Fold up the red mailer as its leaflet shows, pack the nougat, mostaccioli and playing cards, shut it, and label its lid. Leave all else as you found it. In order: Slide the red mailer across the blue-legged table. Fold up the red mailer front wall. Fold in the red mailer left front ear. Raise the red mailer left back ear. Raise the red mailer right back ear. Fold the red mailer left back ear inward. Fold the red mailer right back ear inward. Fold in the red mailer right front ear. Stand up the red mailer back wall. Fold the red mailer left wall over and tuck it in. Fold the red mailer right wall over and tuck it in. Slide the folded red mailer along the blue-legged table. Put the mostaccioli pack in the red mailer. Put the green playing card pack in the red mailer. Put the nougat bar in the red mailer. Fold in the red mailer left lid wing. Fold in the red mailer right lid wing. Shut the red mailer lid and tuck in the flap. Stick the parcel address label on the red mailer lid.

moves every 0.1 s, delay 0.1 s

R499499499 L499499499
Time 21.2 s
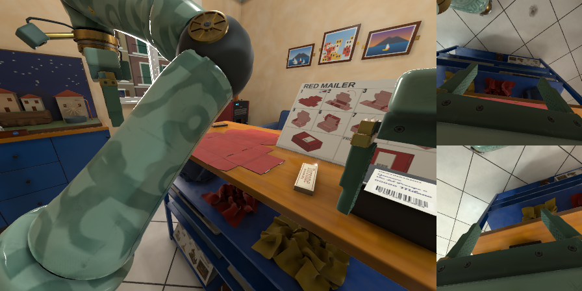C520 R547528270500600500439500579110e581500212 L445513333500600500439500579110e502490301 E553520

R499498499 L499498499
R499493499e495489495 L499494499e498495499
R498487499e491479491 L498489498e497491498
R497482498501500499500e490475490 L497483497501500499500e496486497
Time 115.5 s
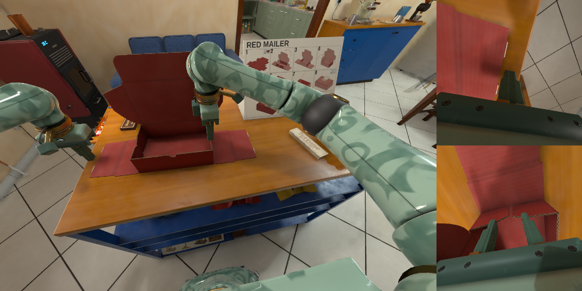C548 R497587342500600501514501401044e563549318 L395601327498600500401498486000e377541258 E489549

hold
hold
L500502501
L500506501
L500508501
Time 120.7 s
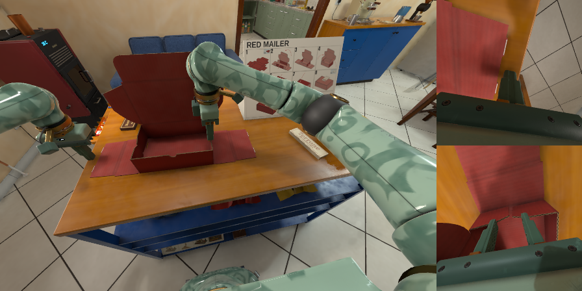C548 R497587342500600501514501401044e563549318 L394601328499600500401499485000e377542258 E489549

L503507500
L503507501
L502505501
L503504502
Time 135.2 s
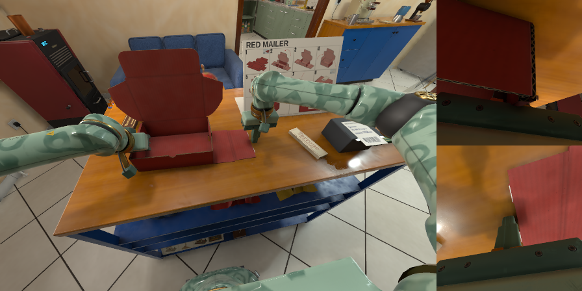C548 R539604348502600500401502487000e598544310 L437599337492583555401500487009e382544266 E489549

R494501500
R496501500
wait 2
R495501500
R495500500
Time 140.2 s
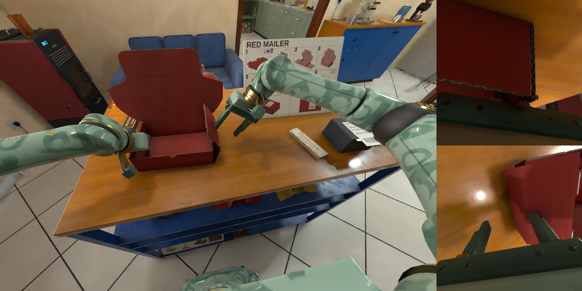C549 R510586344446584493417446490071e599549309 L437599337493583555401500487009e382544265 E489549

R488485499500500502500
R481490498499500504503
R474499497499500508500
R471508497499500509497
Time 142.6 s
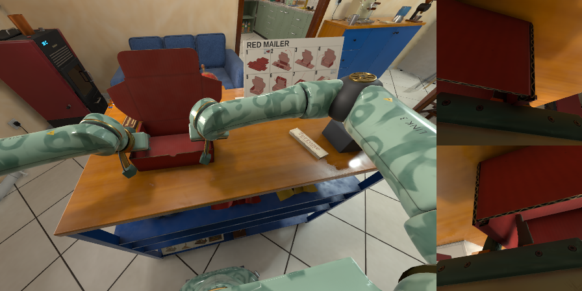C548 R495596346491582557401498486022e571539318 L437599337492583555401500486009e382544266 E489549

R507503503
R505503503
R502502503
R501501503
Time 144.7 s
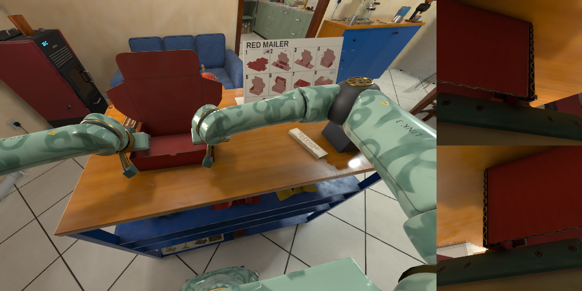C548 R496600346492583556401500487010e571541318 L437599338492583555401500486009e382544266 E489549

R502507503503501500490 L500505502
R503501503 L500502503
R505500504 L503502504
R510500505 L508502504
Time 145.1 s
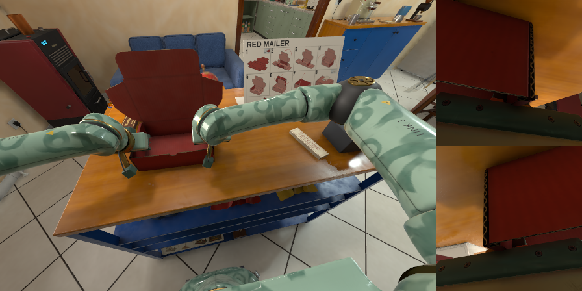C549 R497599346492582556401500487009e572541318 L437599337492582556401500486009e383544265 E489549

R520501506502500500500e519498497 L519503504
R529501508 L528503506
R533502509 L531504507
R533502508 L531504506
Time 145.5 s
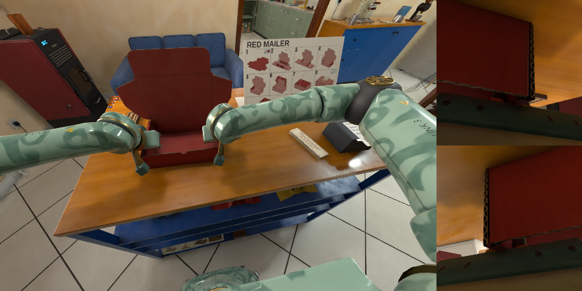C549 R506599348492582557401500487009e580540316 L446598340492582557401500486009e387544271 E489549

R533502508 L531504506
R533502509 L531504506
R533502509 L531504506
R532502508 L530504506
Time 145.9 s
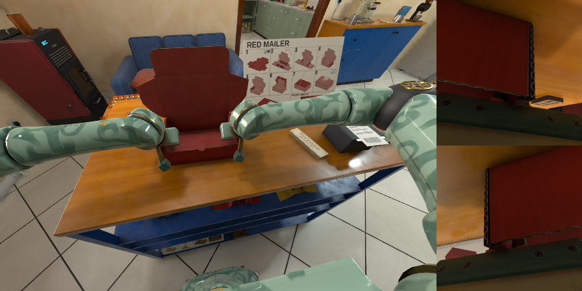C549 R520599351492582557401500486009e593540312 L460599342492582557401500486009e398545280 E489549

R526502507 L524504505
R517502505 L515504503
R509501504 L507504501
L503504500
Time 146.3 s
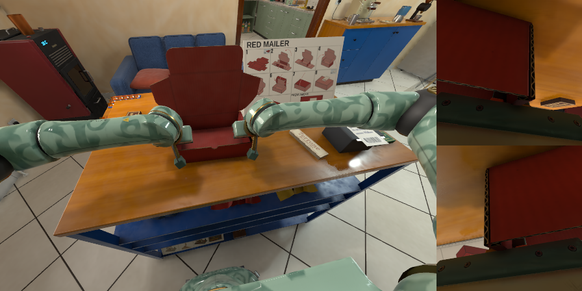C549 R528599352492582557401500486009e602541308 L468599344492582557401500486009e406546286 E489549

hold
hold
R502501501 L501502500
R502500501502501500513 L501500500501500500513
R501499500 L501499501
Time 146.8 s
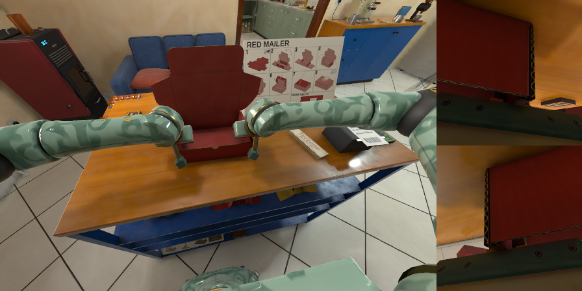C549 R529599352492582557401500486009e603541307 L469598344492582557401500486011e406545286 E489549

R501497500501501500517 L500497500501500500505
R501492500 L500492500
R500483501500500500505e501487500 L500484500500500500506
R500473499494499499500 L501473498494500500500
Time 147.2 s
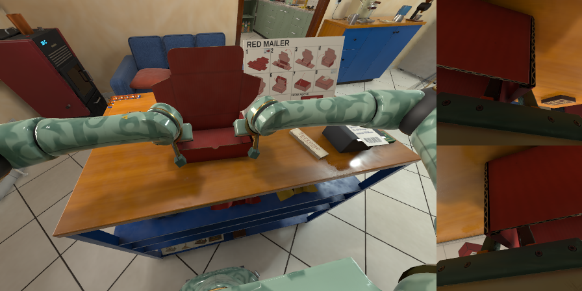C549 R529596352493581558401500487033e603540307 L469596344492582557401500486034e406544285 E489549

R500465496488499498504 L500465496488501499504
R501464493487499498500 L500463494486501498500
R503468492489499498500 L498466493487500498506
R507475493492498498500 L488476497491501498500
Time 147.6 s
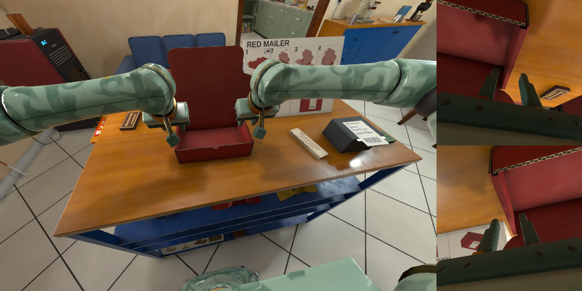C549 R529582350494589544401500486037e602529307 L468581343494590543401500486044e407534286 E489549

R513482494494497498505 L474487502494501499509
R523487495495494498500 L459498508496502500500
R532489495496492498500 L450504512498502500509
R536492495497491498500 L446508513498502500500
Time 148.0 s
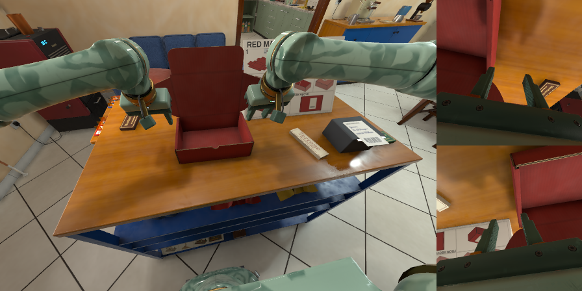C549 R537574348493593536402502478042e607525304 L455577345496593536401500489062e401531282 E489549

R538494496498490497504 L444508513499503500508
R538495496499490497500 L445508513499503500500
R538496495499490498503 L445508513499502500509
R538495496498491498500 L445508513499502500500
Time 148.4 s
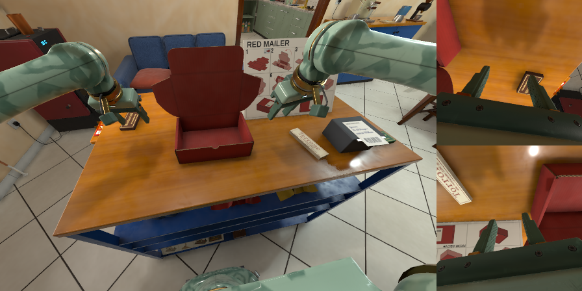C549 R554572346491594533407504464049e619527294 L430580351498594533400500493079e391536275 E489549

R536495496498491497500 L445508513499502500508
R529496497499492498500 L444508514499502500500
R520498498499495499500 L447507513500503501506
R511499499499498499500 L456507511500502501500
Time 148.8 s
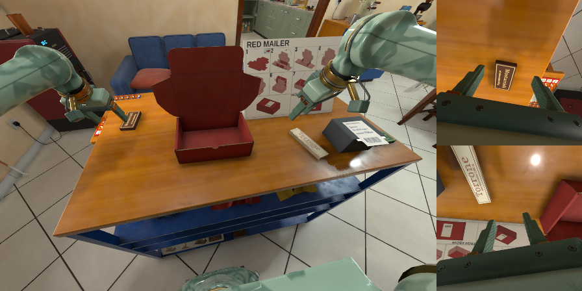C549 R568570345489595529413505452049e628530284 L406584357499595531400500497093e387540271 E489549

L467505508500501500500
L482502505
L495500502
L500499500
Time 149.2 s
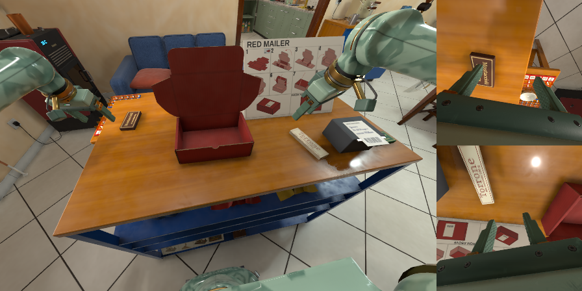C549 R569570344490595529413505451049e629530282 L394586360500595530400501499092e388542271 E489549

L501499499500500501500
hold
hold
L500500500
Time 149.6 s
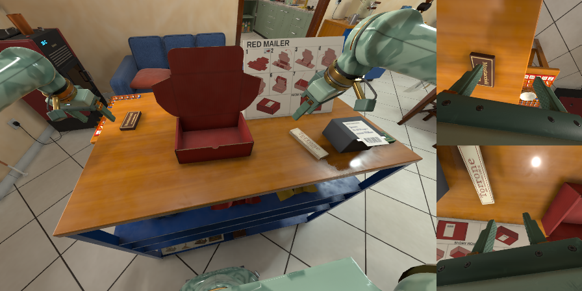C549 R569570345490595529413506451049e629530282 L394586360499595530400500499092e388542272 E489549

R501499499
R501499498
hold
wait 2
B501498499
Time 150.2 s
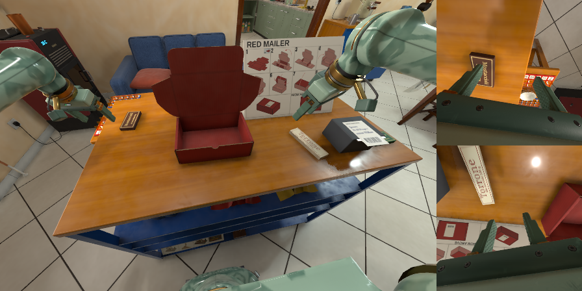C549 R569570344490595529413506451049e629530282 L394586360499595530400500499092e388542272 E489549

B505492496
L501499500 B511485492
R502501502500500500500 B515480490
B516478489
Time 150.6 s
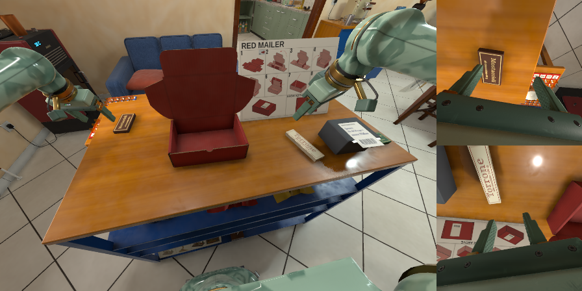C549 R570569344490595529413506451049e628530281 L394586360500595530400500499092e387542270 E489549

R500499499 B515479489
B512483491
B507490495
hold
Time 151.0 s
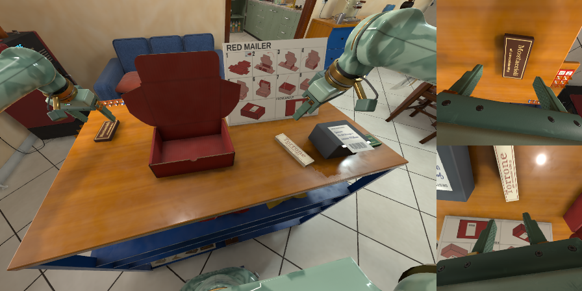C549 R569570344490595529413506451049e628530281 L394586360499595530400500499092e387542271 E489549

hold
hold
hold
hold
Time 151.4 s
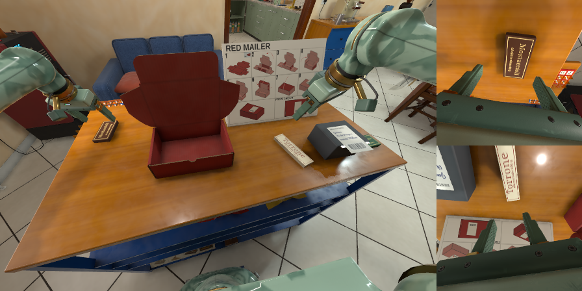C549 R570569344490595529413506451049e629530282 L394586360499595530400500499092e388542272 E489549

hold
hold
hold
hold
E508497
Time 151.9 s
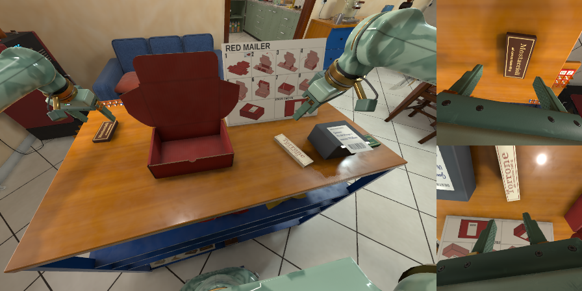C549 R569569344490595529413506451049e629530282 L394586360499595530400500499092e388542272 E489549

E531490
E564479
E596469
E615462
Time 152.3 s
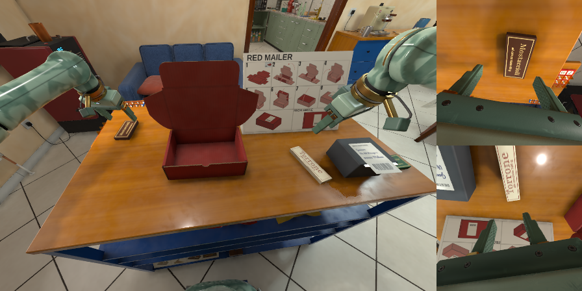C545 R587571331495595530406506466049e635531259 L417587376504595530401500516092e396543290 E499546

E617461
E601467
E570477
hold
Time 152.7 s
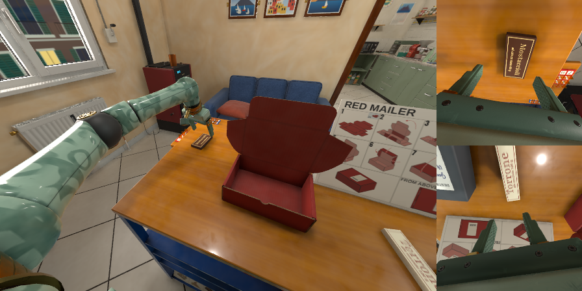C536 R624574279510595529401506514049e634534193 L494590398518595524420500560092e435546331 E526536

hold
hold
hold
hold
hold
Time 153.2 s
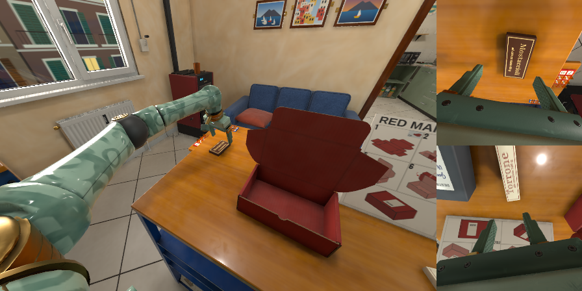C535 R628574268512595528403506522049e630535182 L508591398520595523425500566092e444546336 E531535

L499501500500499500500
L496510505500494500500
L494520510500489499500
L496527509500491499500
L499529506501496500500
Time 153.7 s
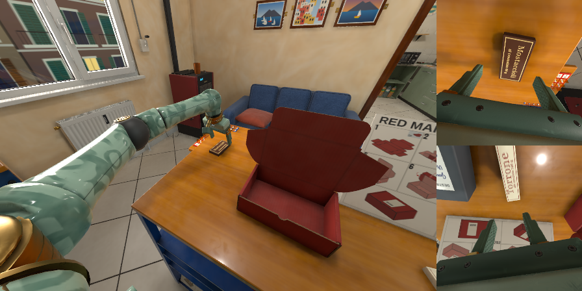C535 R628574268512595528403506522049e630535182 L507595400518595524420500559092e445548336 E531535

L501524503
L501515501
L500506500
hold
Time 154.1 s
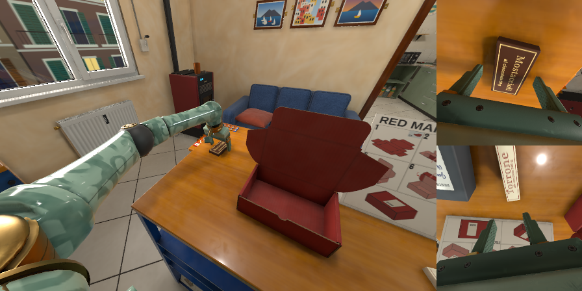C535 R628574268512595528403506522049e630535182 L507606402517595526418500557092e447553335 E531535

hold
hold
L500499500500500500460
hold
hold
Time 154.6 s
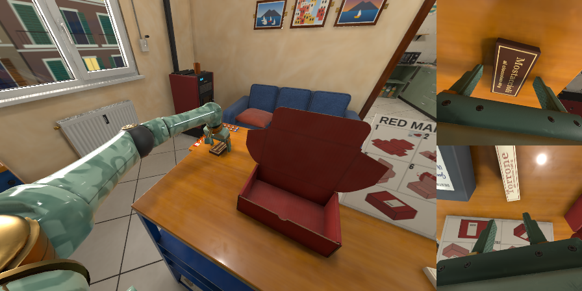C535 R628574268512595528403506522049e630535182 L507606402517595526418500557088e447553335 E531535

hold
hold
L499499499500500500494
hold
hold
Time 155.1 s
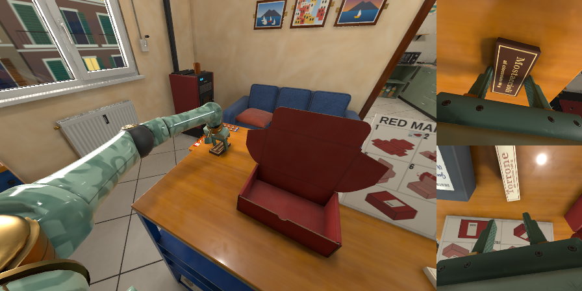C535 R628574268512595528403506522049e630535182 L507606402517595526418500557057e447553335 E531535

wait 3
L499498499
L499498498
hold
hold
L498479495
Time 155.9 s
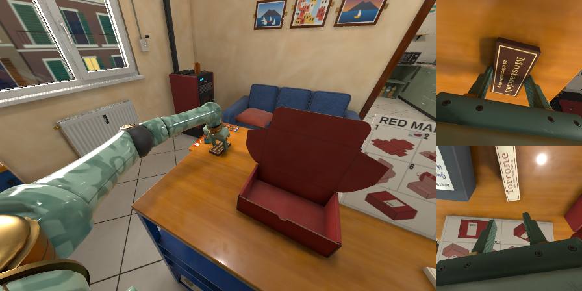C535 R628574268512595528403506522049e630535182 L507606401517595526418500557057e446553335 E531535

L496460489
L492463474
L490475458
L491486448499499500500
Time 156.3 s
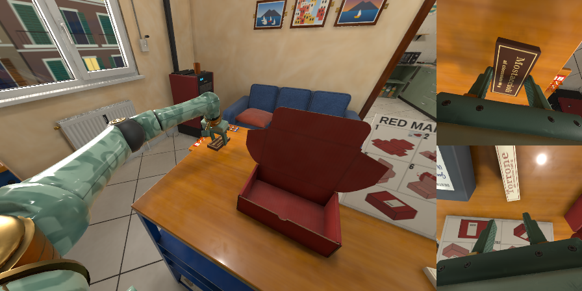C535 R628574268512595528403506522049e630535182 L505594396517595526417499556057e439548335 E531535

L495491443e469490493
L503492442
L511492441
L519492442498499501500
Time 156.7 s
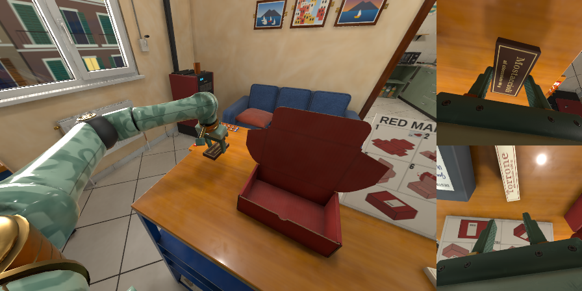C535 R628574268512595528403506522049e630535182 L503589372518595527417500555057e426545332 E531535

L525493445
L530493448499499500500
L533492451
L538491455
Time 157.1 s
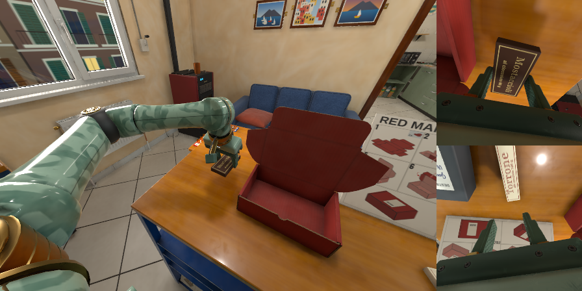C535 R628574268512595528403506522049e630535182 L513586348517595526416500554057e432541334 E531535

L543492461499499500500
L548493468
L551493474
L546494481
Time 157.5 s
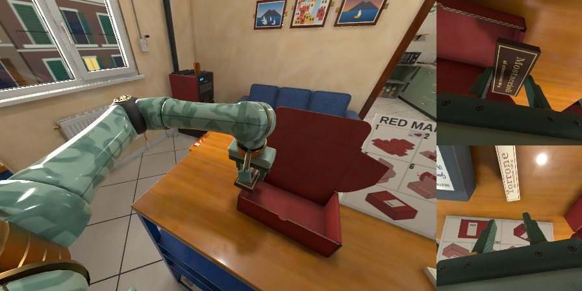C535 R628574268512595528403506522049e630535182 L532583331516595526415500553057e453534336 E531535

L535496487500500499500
L519497493
hold
hold
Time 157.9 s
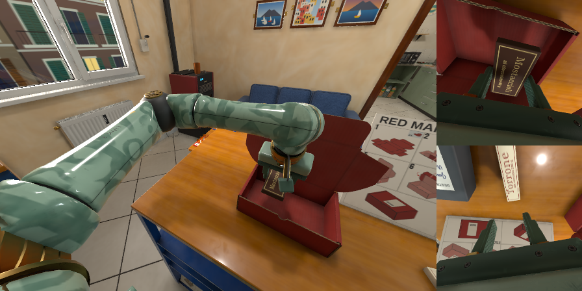C535 R628574268512595528403506522049e630535182 L547581325516595526415500553057e469531333 E531535

hold
L501513501500499500500
L502528502e503522501
L501533502e502526501
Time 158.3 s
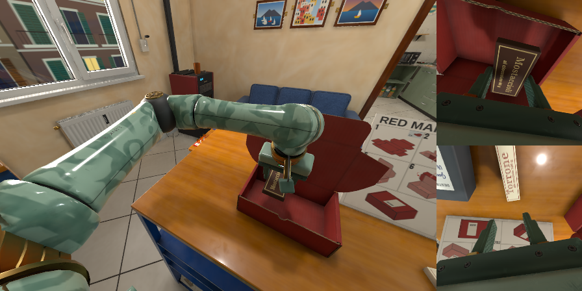C535 R628574268512595528403506522049e630535182 L548584325516595526415500552057e470533333 E531535

L499532500e500523501
L499532499e500523500
L500530499
L500521500
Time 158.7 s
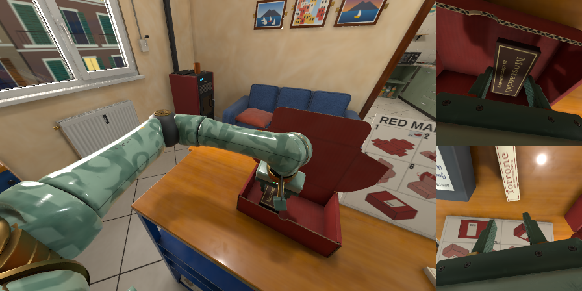C535 R628574268512595528403506522049e630535182 L548599326516595526415500552057e470544334 E531535

L499511500
L499505499
L499502499
hold
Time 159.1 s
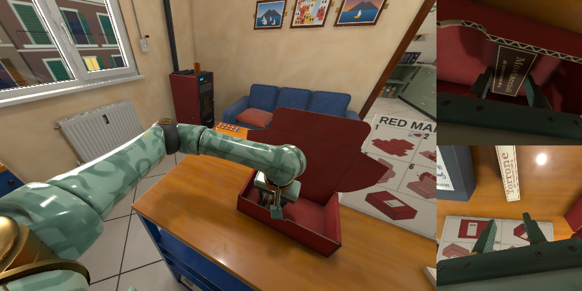C535 R628574268512595528403506522049e630535182 L548605326516595526415500552057e470549333 E531535

hold
R516493485497489499507 L500500500500500500510
R533487470494478498513 L500496500
R540490463494473498500 L500476499
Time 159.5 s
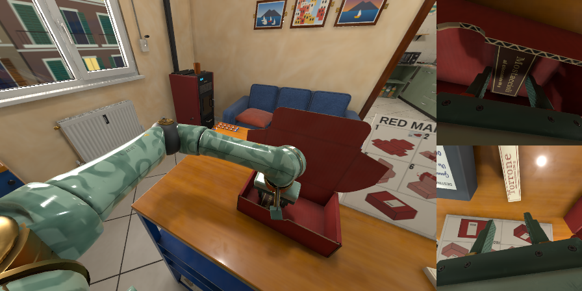C535 R631573265511596527401507515056e630535179 L548606326517595526415500552067e470549333 E531535

R540496463493473498506 L499455499
R540502463493473498500 L494450498499502501500
R540507464493473498506 L487455496499506502500
R540511464493474498500 L475469493498511504500
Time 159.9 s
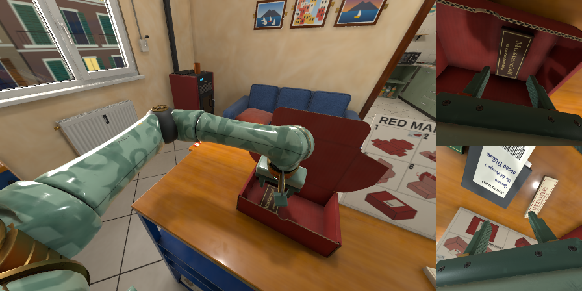C535 R649571249503598521404508473068e628537171 L547590325517595526415500553067e469538334 E531535

R540513464493474497506 L463481490496516506500
R539517464493474497500 L452490487495521507500
R538520466493476497505 L447495486495523507503
R537524467493477497500 L445497485495524508500e456504500
